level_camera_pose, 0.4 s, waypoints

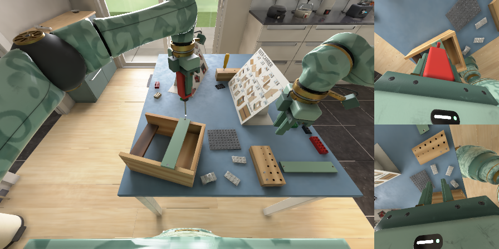R 285 339 273, 0 100 0, -19 0 -98, 22. L -10 300 429, 2 100 2, 57 0 -82, 42. Base. Head 0 50. Camera 632, 0 77 64, 100 0 0
R571585318500600500481500402022 L498575357502600502557500418042 B500500500 E500500

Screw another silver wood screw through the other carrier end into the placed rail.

L497577357501600501557500418032
